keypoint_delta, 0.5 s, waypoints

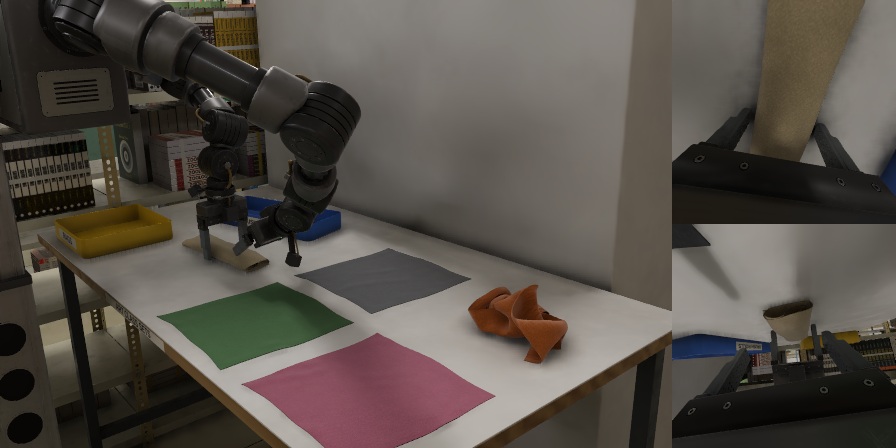R -186 454 1380, -50 55 67, -77 8 -63, 101. L -280 501 1476, 0 100 0, 74 0 67, 88. Base. Camera 514, -1 29 96, 100 4 0

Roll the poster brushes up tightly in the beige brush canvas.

R500499501500503498500501498 L499500500496500495508501505 B499500500
